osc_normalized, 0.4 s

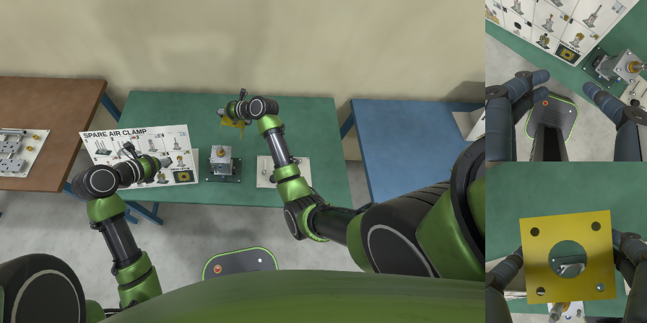R 659 -82 266, 46 6 -89, -29 -93 -21, 85, tips 0 -50 145, 12 52 146, -12 52 146. L 443 203 341, 40 -2 -92, 29 -95 14, 39, tips 0 29 146, 12 -27 146, -12 -28 146. Base. Camera 96 -12 1001, 44 -8 -89, -19 -98 0

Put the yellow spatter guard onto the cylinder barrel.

[-0.367, 0.303, 0.229, -0.195, 0.051, 0.073, -0.12, 0.000, 0.000, 0.000, 0.000, 0.000, 0.000, 0.000, 0.000, 0.000, 0.000, 0.000, 0.000, 0.000, 0.000, 0.000, 0.37, 0.000, 0.000, 0.000, 0.000, 0.000, 0.000, 0.000, 0.000, 0.000, 0.000, 0.000, 0.000]
